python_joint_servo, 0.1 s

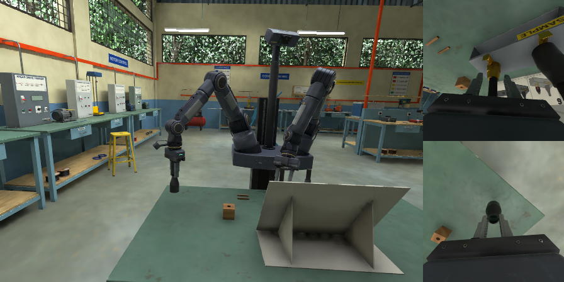R joints 15 39 -37 86 11 47 -2, 417 -517 149, 0 0 -100, -74 -68 0, 24. L joints -28 49 1 127 -135 22 -53, 401 -10 127, 41 -25 -88, 51 86 0, 48. Torso joints 589. Base. Camera 1428 -295 515, -98 -5 -19, -6 100 3
right.servo_j([0.264, 0.684, -0.653, 1.508, 0.199, 0.815, -0.039])
right.gripper.move(0.024)
left.servo_j([-0.487, 0.850, 0.009, 2.209, -2.350, 0.376, -0.924])
left.gripper.move(0.048)
torso.move(0.589)
base.move(0.000, 0.000, 0.000)

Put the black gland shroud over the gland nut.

right.servo_j([0.122, 0.621, -0.690, 1.627, 0.157, 0.789, 0.058])
right.gripper.move(0.000)
left.servo_j([-0.659, 0.723, -0.137, 2.256, -2.120, 0.271, -1.016])
